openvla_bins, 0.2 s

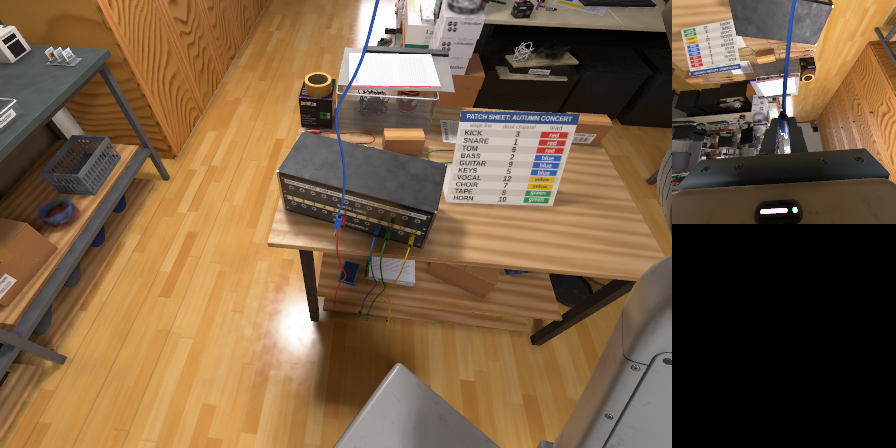R 71 -359 371, 7 -15 99, -99 -9 6, 13. Base. Head 42 53. Camera 1611, 0 -60 -80

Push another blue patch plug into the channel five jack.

129 128 128 128 128 128 1 112 128 136 128 128
